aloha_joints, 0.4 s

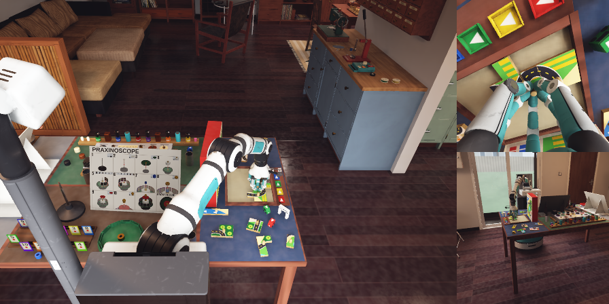R joints 30 68 55 0 58 -131, 668 -345 812, -1 1 -100, -20 98 1, 11, tips 0 -13 147, 13 -4 147, 8 12 147, -7 11 147, -11 -4 147. Torso joints 689. Base. Camera -452 -154 1880, 80 -3 -60, -2 -100 2
[0.519, 1.183, 0.966, 0.005, 1.008, -2.294, 0.07, 0.000, -0.013, 0.147, 0.013, -0.004, 0.147, 0.008, 0.012, 0.147, -0.007, 0.011, 0.147, -0.011, -0.004, 0.147, 0.689, 0.000, 0.000, 0.000]

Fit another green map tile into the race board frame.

[0.519, 1.184, 0.966, 0.005, 1.007, -2.294, 0.10, 0.000, -0.016, 0.146, 0.016, -0.005, 0.146, 0.010, 0.014, 0.146, -0.009, 0.013, 0.146, -0.014, -0.005, 0.146, 0.689, 0.000, 0.000, 0.000]
